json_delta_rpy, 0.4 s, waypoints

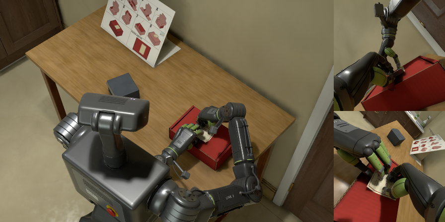R 493 -13 91, 0 1 -100, 5 100 1, 25, tips 18 27 124, 21 67 125, 4 67 125, -12 68 121, -27 70 109. L 442 -12 103, 81 -4 -59, -59 3 -81, 15, tips 16 -31 124, 21 -60 125, 3 -61 125, -13 -58 121, -27 -61 109. Base. Camera -356 -499 1497, 47 38 -80, 62 -79 -1

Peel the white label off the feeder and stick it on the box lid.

{"right": {"position": {"x": 11.5, "y": -1.3, "z": -8.4}, "grip": 0.27, "thumb": {"thumb_x": -4.9, "thumb_y": -0.9, "thumb_z": -0.2}, "index": {"index_x": 0.0, "index_y": 0.2, "index_z": 0.0}, "middle": {"middle_x": 0.0, "middle_y": 0.5, "middle_z": 0.3}, "little": {"little_x": -0.1, "little_y": 0.2, "little_z": 0.0}}, "left": {"position": {"x": 1.3, "y": 1.2, "z": 4.0}, "rotation": {"roll": 0.3, "pitch": 1.8, "yaw": 0.0}, "grip": 0.20, "thumb": {"thumb_x": -0.7, "thumb_y": 3.2, "thumb_z": -0.1}, "index": {"index_x": -0.1, "index_y": -1.9, "index_z": -0.3}, "middle": {"middle_x": 0.1, "middle_y": -1.0, "middle_z": 0.1}, "ring": {"ring_x": 0.0, "ring_y": -4.5, "ring_z": 1.0}, "little": {"little_x": 0.0, "little_y": -4.0, "little_z": 0.0}}}
